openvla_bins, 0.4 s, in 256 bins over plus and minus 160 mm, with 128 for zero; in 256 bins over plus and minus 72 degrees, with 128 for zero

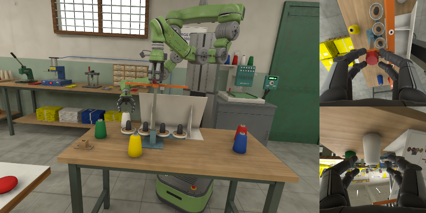R -240 20 1214, 13 78 -62, 98 0 21, 70, tips 18 -43 147, 18 43 146, -18 43 147, -18 -43 146. L -19 -133 864, -6 97 26, 26 -23 94, 29, tips 18 22 146, 18 -22 146, -18 -22 147, -18 22 146. Base. Camera 452, 6 -97 -25

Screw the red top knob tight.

128 128 128 128 128 128 141 128 128 128 128 128 128 128 128 128 128 128 128 127 128 128 128 129 128 37 128 124 128 128 132 128 128 133 128 128 124 128 128 128 128
